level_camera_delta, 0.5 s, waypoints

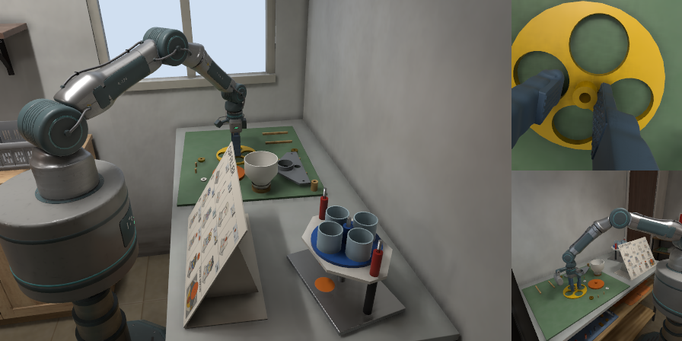R -91 701 1433, 0 100 0, -11 0 99, 36. Base. Camera 733, -1 49 87, 100 1 0

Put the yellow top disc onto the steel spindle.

R500500501500500500464 B500500500
